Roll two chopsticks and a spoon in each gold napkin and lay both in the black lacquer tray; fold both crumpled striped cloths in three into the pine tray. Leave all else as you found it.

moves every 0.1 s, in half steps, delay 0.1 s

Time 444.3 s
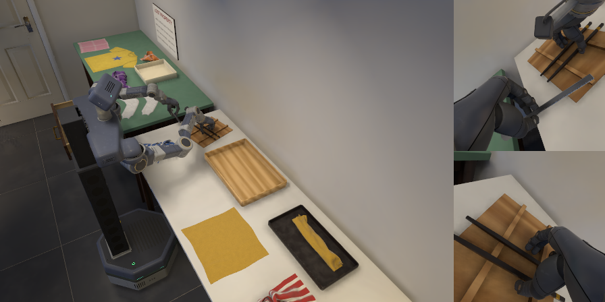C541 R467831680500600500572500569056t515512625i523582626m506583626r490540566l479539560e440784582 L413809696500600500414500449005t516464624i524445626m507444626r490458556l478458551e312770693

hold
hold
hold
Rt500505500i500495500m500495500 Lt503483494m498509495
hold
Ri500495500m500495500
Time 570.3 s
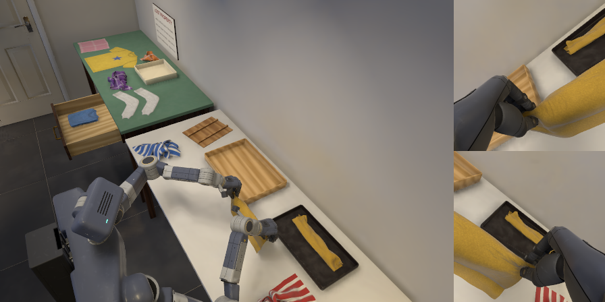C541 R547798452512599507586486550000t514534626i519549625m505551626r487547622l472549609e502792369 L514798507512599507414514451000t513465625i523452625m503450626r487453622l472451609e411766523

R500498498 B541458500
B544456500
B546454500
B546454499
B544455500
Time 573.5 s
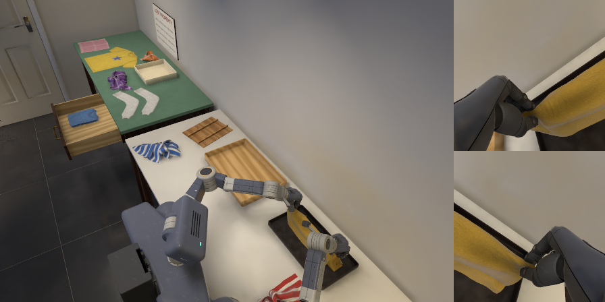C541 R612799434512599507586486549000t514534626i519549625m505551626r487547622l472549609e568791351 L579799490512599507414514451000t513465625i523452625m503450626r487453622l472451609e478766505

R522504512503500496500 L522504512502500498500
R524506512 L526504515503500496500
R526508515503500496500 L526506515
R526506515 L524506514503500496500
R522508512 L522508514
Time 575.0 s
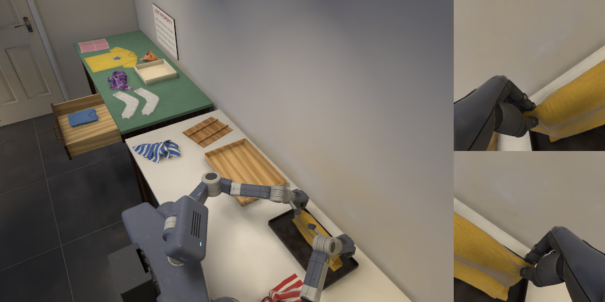C541 R622808440518598510585479549000t514534626i519549625m505551626r487547622l472549609e566795354 L590808496518598510415520451000t513465625i523452625m503450626r487453622l472451609e483771502

R489516494 L489516494
R489514492 L489514492
R487514492 L487514492
R485514491 L485514491
R485516491 L485514491
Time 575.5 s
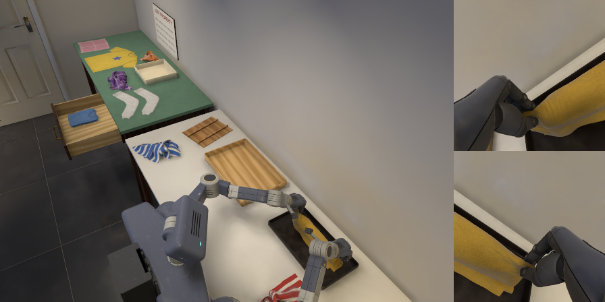C541 R620813439518598511585479549000t514534626i519549625m505551626r487547622l472549609e565799351 L587813494518598510416521451000t513465625i523452625m503450626r487453622l472451609e481774503

R485514491 L485512491
R485512491 L485512491
R483512491 L483514491
R483514491 L483514491e493502503
R482514489 L484514489
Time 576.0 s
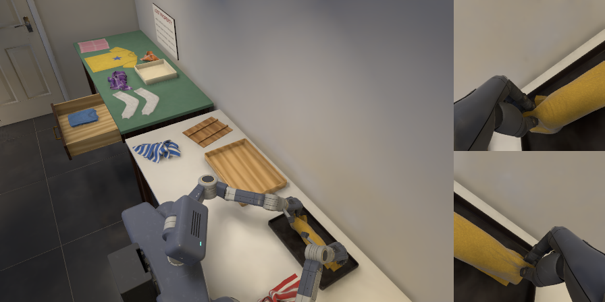C541 R616817437518598511585479549000t514534626i519549625m505551626r487547622l472549609e562803348 L584817492518598510416521451000t513465625i523452625m503450626r487453622l472451609e478777503

R484512489 L482512489
R484512489 L482512489500500502500
R482512489498500502500 L481512491
R481510491 L482512489500502502500
R483510491500500502500 L484510489
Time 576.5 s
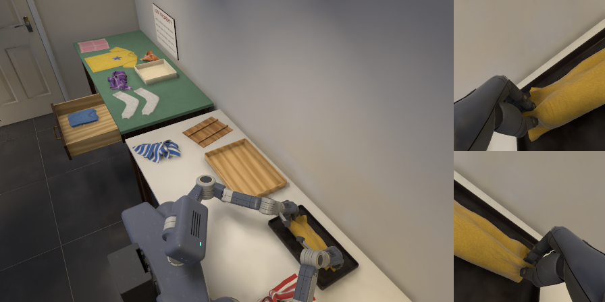C541 R612821434518598510585480549000t514534626i519549625m505551626r487547622l472549609e560807346 L579821490517598510415520451000t513465625i523452625m503450626r487453622l472451609e475779504

R484510489500500502500 L483508491498500502500
R484510489e498504489 L483508491
R483510491497500504500e499502492 L484508489498500502500
R483508491 L484508489499500504500
R484508489497500504500 L483508491499500504500
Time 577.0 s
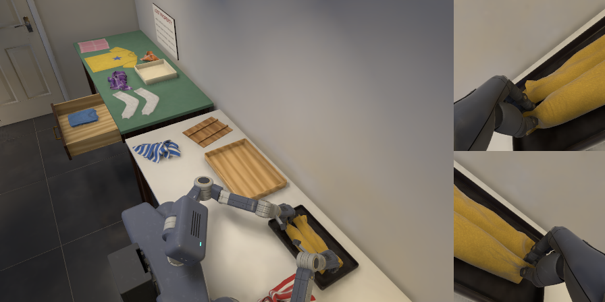C541 R607825432516598509585482549000t514534626i519549625m505551626r487547622l472549609e558809343 L575824487516598509415518451000t513465625i523452625m503450626r487453622l472451609e472781505

R484506489 L483508491497500504500
R485506491499498504500 L485506491
R487506494 L487506494500500502500
R491504494498500502500 L491504494500500502500
L495502495
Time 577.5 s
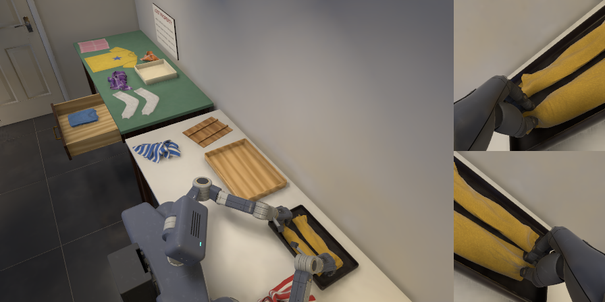C541 R604827430513599508585485550000t514534626i519549625m505551626r487547622l472549609e556811342 L571827485513599507414515450000t513465625i523452625m503450626r487453622l472451609e471783505

R496498497
hold
hold
hold
R500500500499500504500 L500498500497500504500
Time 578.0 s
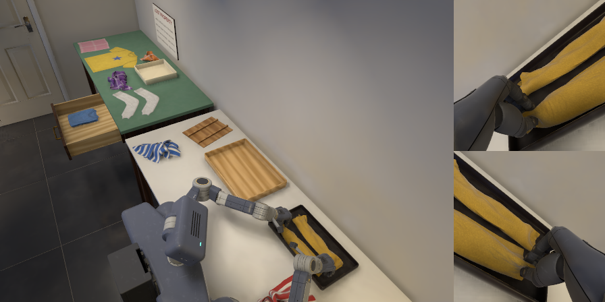C541 R603827429512599507586486550000t514534626i519549625m505551626r487547622l472549609e556811342 L571827485512599507414514450000t513465625i523452625m503450626r487453622l472451609e471783505

R502500500497500506500 L500500500497500508500e510488500
R504502503494500509500 L502502500494500509500e516482499
R506504503494500513500 L504502503492500513500
R506502503491500515500 L506502503491500515500
R506502503491500515500 L506502503491500515500
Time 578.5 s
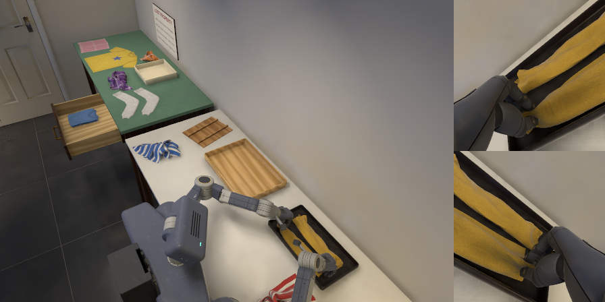C541 R604828430504600502586495550000t514534626i519549625m505551626r487547622l472549609e558809344 L571828485504600502414504450000t513465625i523452625m503450626r487453622l472451609e473780505

R508502503491500515500 L505502505491500515500
R508500503492500513500 L506500503492500513500
R510500504492500513500 L507500505492500513500
R511500506491500515500 L507500505491500515500
R511500506491500515500 L507502505493500515500
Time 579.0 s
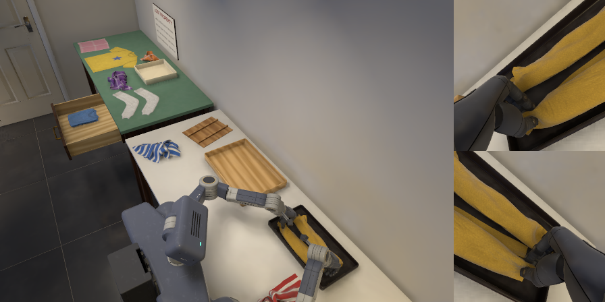C541 R606829431490599494586512550000t514534626i519548625m505551626r487547622l472549609e562803350 L573829486490599494414488450000t513465625i523452625m503450626r487453622l472451609e479778503

R511500506494500513500 L508502503494500513500
R509500506494500509500 L508500503494500509500
R508500503497500506500 L505500505497500506500
R508502503 L504502503
R508504503 L504502503
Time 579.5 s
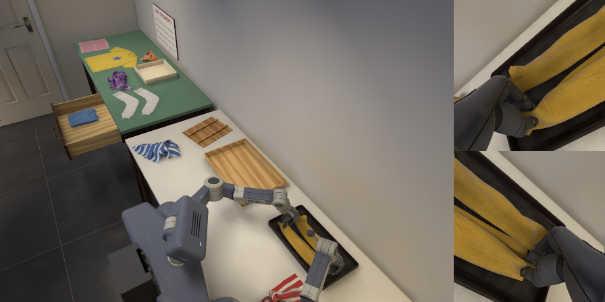C541 R609829432481597489584522549000t514534626i519548625m505550626r487547622l472549609e565797356 L575830488481597489416478451000t513465625i523452625m503450626r487453622l472451609e485776500

R506504503 L504504503
R506504503 L504504503
R504502503 L504502501
R502502500 L502500500
hold
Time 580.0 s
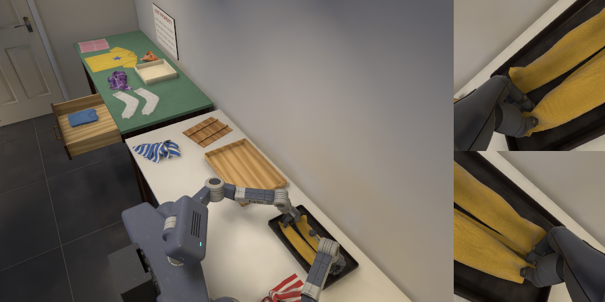C541 R611831433481598489584522549000t514534626i519548625m505550626r487547622l472549609e565797358 L576831488481598489416478451000t513465625i523452625m503450626r487453622l472451609e486777499

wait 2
R498498500
Rt503523492m500494497 L498500498i497510496
Rt503517494i501495498m499499498r500504500l499505501 Lt503486495i498504498m501501498r500496500l500496501
Rt502504498i502508501m499508499r500511500l499511501 L500500500t502497498i499493500m501491499r500489500l499489501
Rt501495499i501516501m500513500r500516501l500518501 Lt502506500i499489500m500484501r500484501l500485500
Rt501493499i500517500m500513500r501511500l501511500 L500498500t502509501i499482501m500486500r501489500
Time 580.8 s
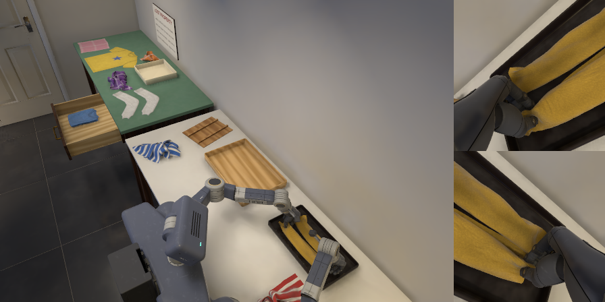C541 R611831433481598489584522549002t514535625i521549625m504553625r487551622l471554610e565797358 L576831489481598489416478451001t513464624i522449626m504447626r487449622l472446610e486777499

Rt500492500r500509500l501506499 L500498500t501509501i498486500r500491500
Rt500496500m500503500l501503499 L500498500t500504500i499494500m500498499l501495500
R500498500t500499500i500501500 L500498500t500500499i500501499
Lt500499500
Rl500501500 Li500501500
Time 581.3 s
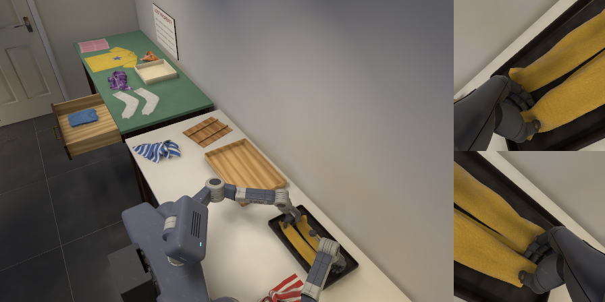C541 R611831433481598489584522549023t515528624i521566625m504565625r487566622l473567609e565797358 L577831489481598489416478451023t515472624i521434625m504434625r487434622l473433610e487777498

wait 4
L496498499
hold
hold
hold
R498498498 L498496498
R498494498 L498492500
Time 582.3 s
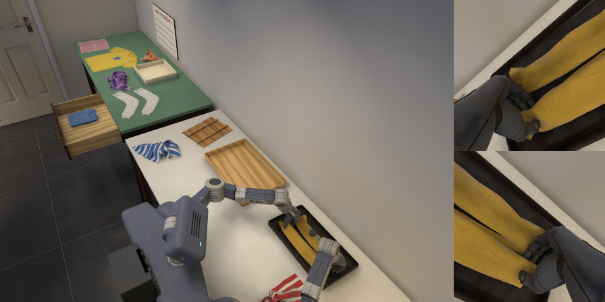C541 R611831434481598489584522549023t515528624i521565625m504565625r487566622l472568609e565797358 L577831489481598489416478451022t515472625i521435625m504434625r487434622l473432610e486777499

R498488498500500498500 L500488502500500498500
R501484496501500496500 L500484502
R501482496503500496500e507490495 L498480502501500496500e497488504
R501478496503500496500 L498480502503500496500
R501476496503500496500 L497478504503500496500
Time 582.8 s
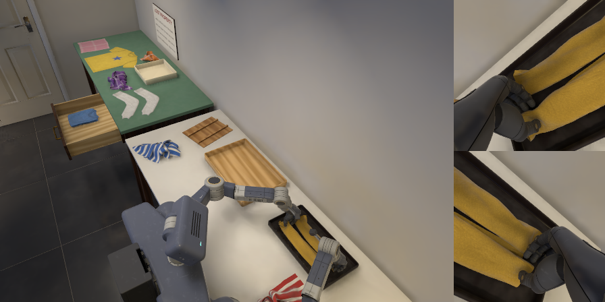C541 R611828433483598490585520549023t515528624i521565625m504565625r487566622l472568609e566796357 L577827490483598490415480451022t515472625i521435625m504434625r487434622l473432610e486775499

R501478496503500496500 L496478501503500494500
R499474494503500494500 L493474503503500494500
R495470493503500494500 L492470501503500494500
R491466490503500492500 L490464498505500493500
R490462488505500493500 L488462498505500493500
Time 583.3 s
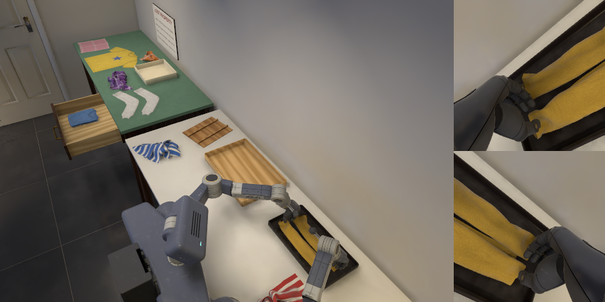C541 R611821432488599493585514550023t515528624i521565625m504565625r487566622l472568609e567794355 L576821490487599493414485450022t515472625i521435625m504434625r487434622l473432610e483773501

R490462488505500493500 L488462498503500492500e486482510
R490468490503500494500 L489466496503500492500
R491474492503500494500 L490474496503500494500
R495482495 L492482497
R497490495
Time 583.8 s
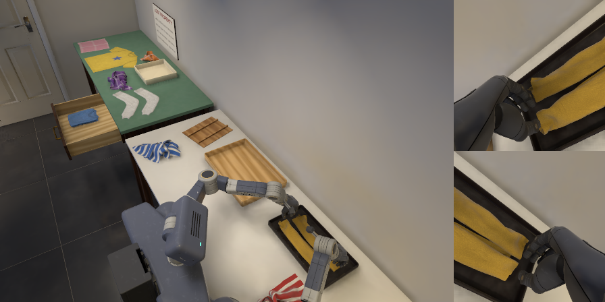C541 R610812430494600497586507550023t515528624i521565625m504565625r487566622l472568609e567794352 L574812490494600496414493450022t515472625i521435625m504434625r487434622l473432610e479769504

R498496498 L498496500
hold
hold
hold
B495495500
B486486500
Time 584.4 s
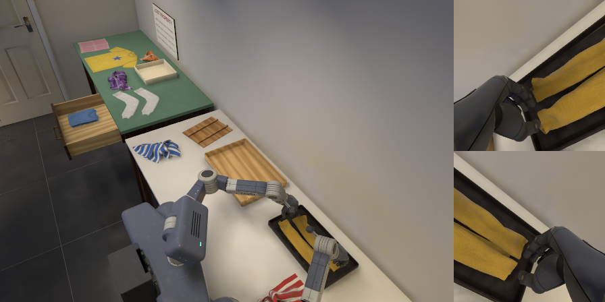C541 R610812430494600496586507550023t515528624i521565625m504565625r487566622l472568609e567794352 L574811490493600496414492450022t515472625i521435625m504434625r487434622l473432610e479769504

L497496493502500498500 B476475500
L496492487 B468467500
B462460501
B458457501
B457456501
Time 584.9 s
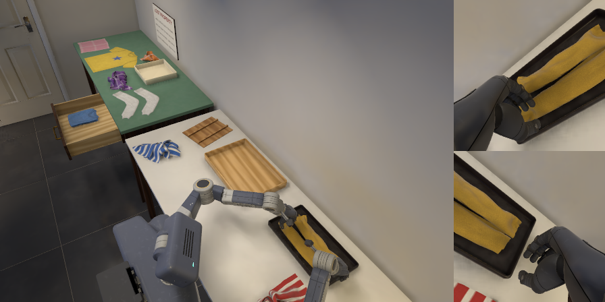C541 R605811411494600496586507550023t515528624i521565625m504565625r487566622l472568609e563794332 L569811471494600497414493450022t515472625i521435625m504434625r487434622l473432610e474769485

B459458500
B463462500
B470469500
B478477501
B487487501
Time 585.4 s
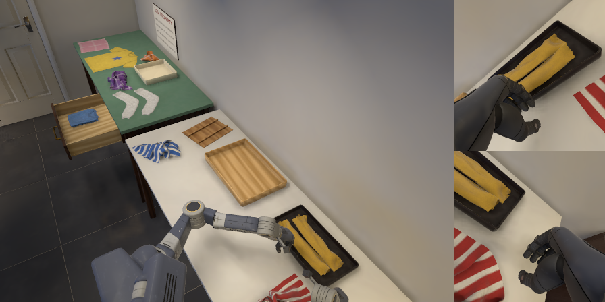C541 R597811381494600497586507550023t515528624i521565625m504565625r487566622l472568609e555794304 L561811442494600497414493450022t515472625i521435625m504434625r487434622l473432610e467769456

hold
hold
hold
hold
hold
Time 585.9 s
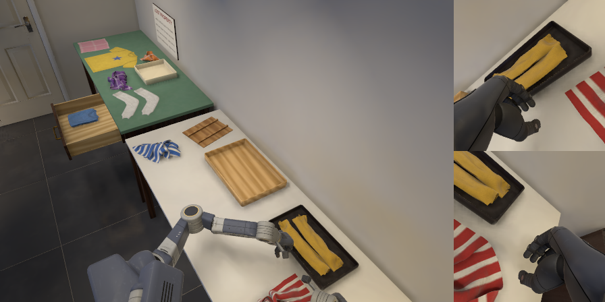C541 R596812379494600496586507551023t515528624i521565625m504565625r487566622l472568609e554794300 L560812439494600496414493449022t515472625i521435625m504434625r487434622l473432610e465769452

hold
hold
hold
R494498497t500498500i500503500m500503500r500502500l500503500 L500500498t500502500i500498500m500498500r500498500l500498500
R490498490500502498500t500489500i500511500m500511500r500511500l500511500 L501502494500502500500t500509500i500491500m500492500r500491500l500491500
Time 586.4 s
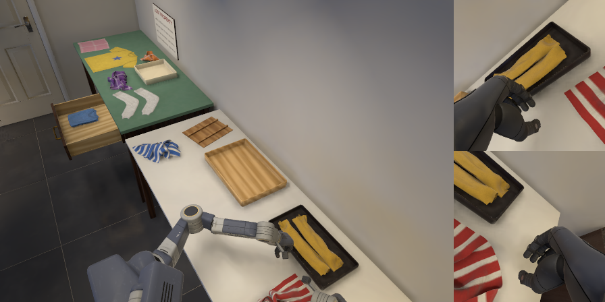C541 R596812378494600496586507551023t515528624i521565625m504565625r487566622l472568609e554794299 L560812438494600497414493450022t515472625i521435625m504434625r487434622l473432610e465769452

R483498483m500511500l500511500 L504504490500504498500
R475500478500504498500 L508506489500506498500
R468500474502506498500 L510508488502508498500
R462500471502506498500 L511510486503510496500
R461498467500506498500 L513510482501510496500
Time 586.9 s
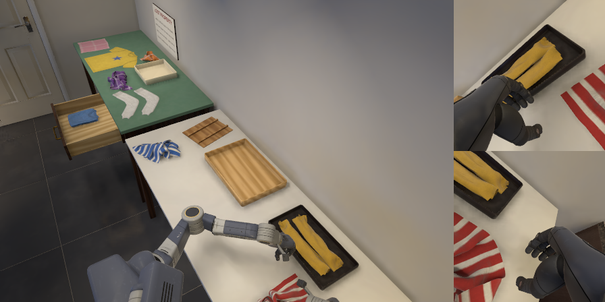C541 R591812373495600498588505548044t515517624i521576625m504577625r487577622l472579609e553798296 L562813436495600498412494453039t515480625i521426625m504426625r487425622l473423610e466770451

R459498465500506498500 L516510480501510496500
R457500464500508498500e488518476 L515512482503510496500
R457500464500508498500e488516476 L513512484503510496500
R459498467501506496500e489516480 L513512484500510498500
R463498469500506498500e489516482 L513510484500508498500
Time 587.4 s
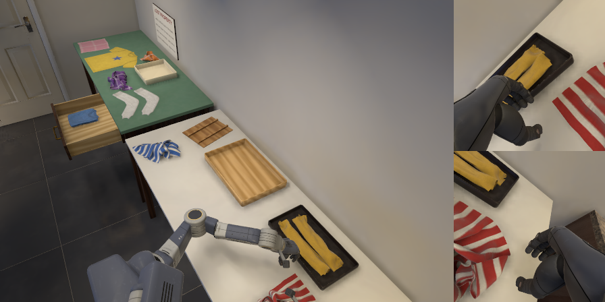C541 R580812364498600499591502542045t515517624i521576625m504577625r487577622l472579609e549803289 L566816432498600499408498462040t515480625i521426625m504426625r487425622l473423610e469773450

R468500474500504498500 L511508486500508498500
R473500477500504498500 L508506489501506496500
R481500482 L506506491500504498500
R486498489500502500500 L503502494
L501500496500502498500
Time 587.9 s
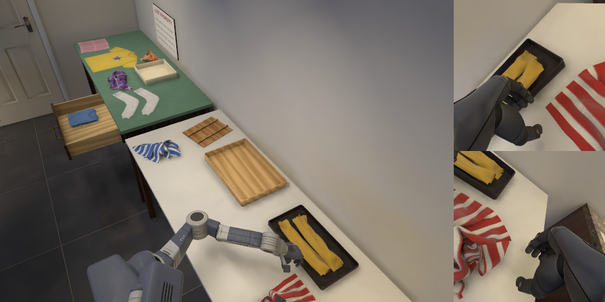C541 R573812358500600500592500538045t515517624i521576625m504577625r487577622l472579609e546807285 L569819428500600500405500468040t515480625i521426625m504426625r487425622l473423610e471775448

hold
L498498500500500500500
hold
L498498500
Rt500504500i500496500m500495500r500496500l500497500 Lt500501500i500499500m500499500r500499500l500499500
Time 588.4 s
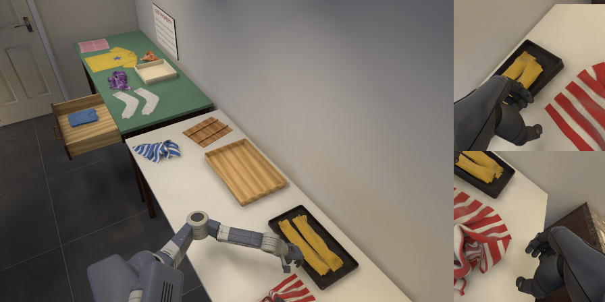C541 R572812357500600500593500538045t515517624i521576625m504577625r487577622l472579609e546808285 L570819428500600500405500469040t515480625i521426625m504426625r487425622l473423610e471775448

R496500499500502500500t500505500i500498500m500498500l500496500 L498500498
R496500501500502498500t500503500i500497500m500497500l500498500 L499502496
R495500505503504496500t500505500i500498500l500498500 L499506492500498500500
R493500507503506494500t501510498i500494499m500496499 L498508487
R490502509501508492500t500503500i500498500m500498500 L498510486500496500500
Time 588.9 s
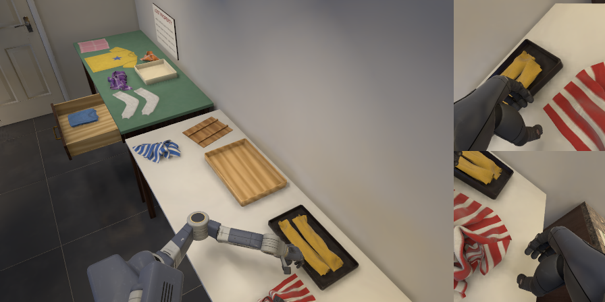C541 R572812358502600501593498535035t515523624i521572625m504573625r487573622l472575609e546808285 L570820427500600500405500468041t515481625i521425625m504425625r487424622l473423610e471775448

R490504510502510490500t500497500i500501500m501500500 L498512486500496500500
R489504514504512490500m500501500 L501514484500496500500
R489504516504514489500 L501514484500496500500e514500492
R489504514504514487500 L499516484500494500500
R487504516504514487500 L499516484
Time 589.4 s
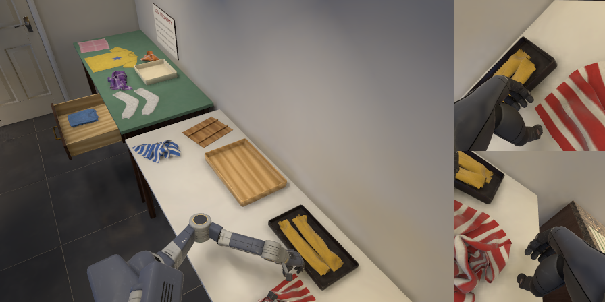C541 R570813362512599503596488525035t515522624i521572625m504572625r487573622l472575609e545809289 L570824423499600500407499464041t515481625i521425625m504425625r487424622l473423610e473776446

R485504516502514486500 L501516484500496500500
R485504518502514486500 L500516486500496500500
R487506518502514488500 L500516490
R489506516502514488500 L499514494500498500500
R489504514500514488500e504494527 L499512496
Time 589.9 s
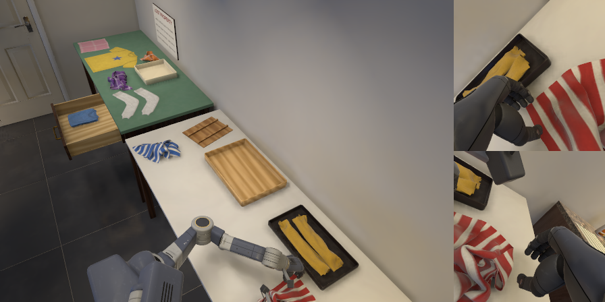C541 R567814367524597503596476512036t515522624i521572625m504572625r487573622l472575609e544810295 L571829420499600500408499461041t515481625i521425625m504425625r487424622l473423610e475779445

R487502516500514488500e499498530 L498514498500498500500
R488500520504512489500e465534541 L498516498500498500500
R489504514502510490500e432564543 L500516498500498500500
R491506507497510491500e446546531 L500514498
R493504503497508491500e479516517 L498512498
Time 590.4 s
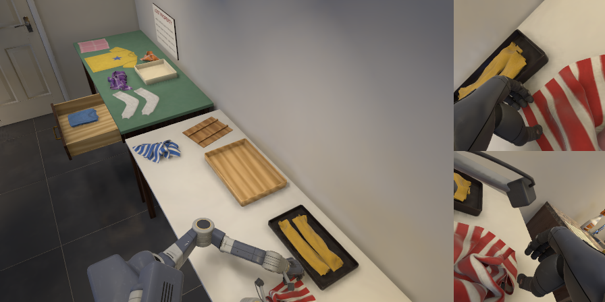C541 R565815371534594501594466501036t515522624i521572625m504572625r487573622l472575609e537817305 L571833419499600500409499460041t515481625i521425625m504425625r487424622l473423610e475781444

R495502503501506494500 L498510498
L498506498500498500500
R498500502 Lm500499500
hold
hold
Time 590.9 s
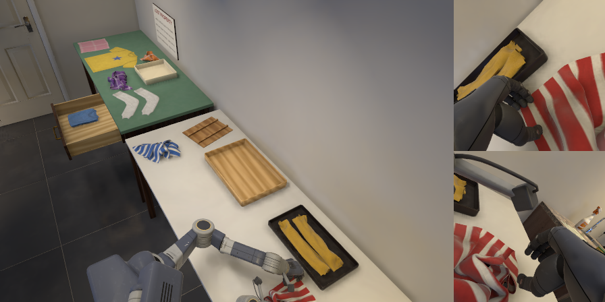C541 R564816372537593499593463497036t515522624i521572625m504572625r487573622l472575609e534819308 L571835419500600500409500459041t515481625i521425625m504425625r487424622l473423610e475782443

Lm501499500
Lt500495499i500504500m501503500r500505500l500502500
Lt500494500i500505500m500504500r500506500l500503500
Lm500504500r500506500
Lt500496500i500505500m500504500r500506500l500503500
Lt500496500i500505500m500504500r500506500l500504500
Lt500495500i500505500m500504500r500506500
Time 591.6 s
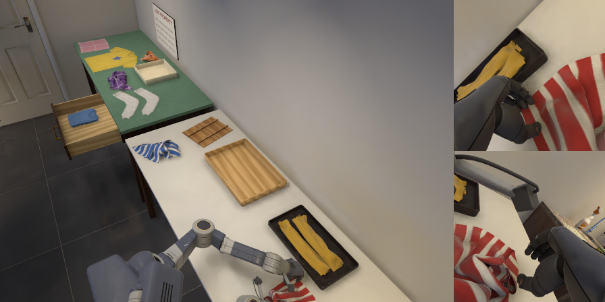C541 R564816372537593499593463497036t515522624i521572625m504572625r487573622l472575609e534819308 L571835419500600500409500459031t515476625i521430625m504430625r487431622l473426610e475782443

Li500505500m500504500r500506500l500504500
Lt500495500i500505500m500504500r500506500l500505500
Lt500495500i500505500m500504501r500506499l500505500
Lt500495500i500505500m500504501r500506499l500506500
Lt500494500i500505500m500505500r500506500l500506500
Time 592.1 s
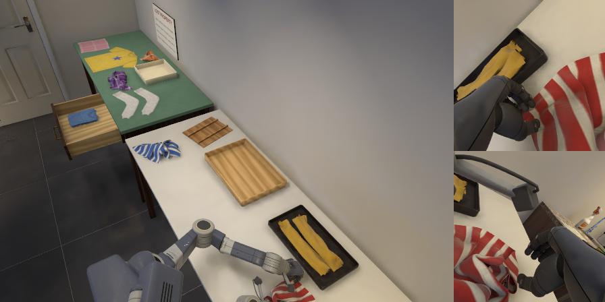C541 R564816372537593499593463497036t515522624i521572625m504572625r487573622l472575609e534819308 L571835419500600500409500459019t515470625i521437625m504436625r487441622l472433610e475782443

Lt500494500i500506500m500505500r500505500l500506500
Lt500494500i500506500m500505500r500505500l500506499
Lt500494500i500506500m500505500r500506500l500506499
Lt500493500i500506500m500505500r500505500l500506500
Lt500492500i500506500m500505500
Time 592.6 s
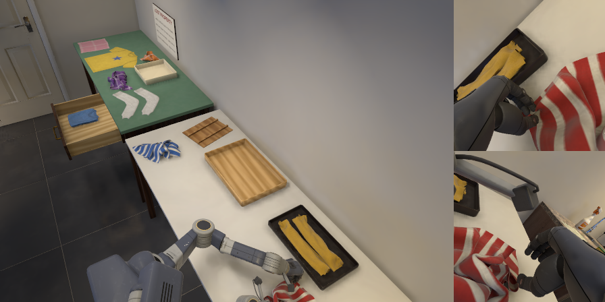C541 R564816372537593499593463497036t515522624i521572625m504572625r487573622l472575609e534819308 L571835419500600500409500459003t515463625i521445626m504444625r487449622l472442609e475782443

Lt500491499i500507499m500506500l501505500
Lt500496498m500507499l501506500
Lt501490497i500505498m500504498
Lt501485496i500506498m500504498
Lt501481495i499507498m500504498
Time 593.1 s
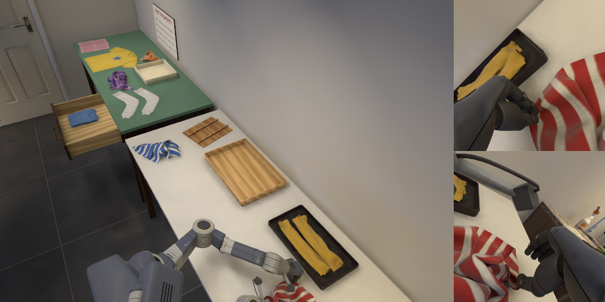C541 R564816372537593499593463497036t515522624i521572625m504572625r487573622l472575609e534819308 L571834419500600500409500459000t515462626i521452625m504448626r487453622l472451610e476782443

hold
Lt502483495m501506498
hold
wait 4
R501498496 L498502500t502478493i499509497m500507497
R501496494498498498500 L496500499500500500500t502477492i499509496
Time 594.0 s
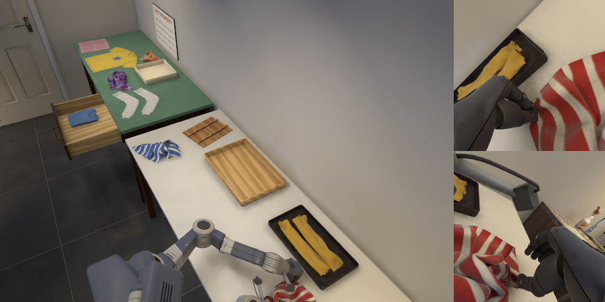C541 R564816372537593499593463497036t515522624i521572625m504572625r487573622l472575609e534819308 L571834419500600500409500459000t514460626i521452625m504447626r487453622l473452609e476782443

R500494490498494498500 L496494499
R500492486500490500500 L496486499500500498500i499509496m501508497
R501490480502488500500 L496480499501500496500
R502488478500488500500 L494478499503500496500e497486506
R502488476500486500500 L494476501503500496500
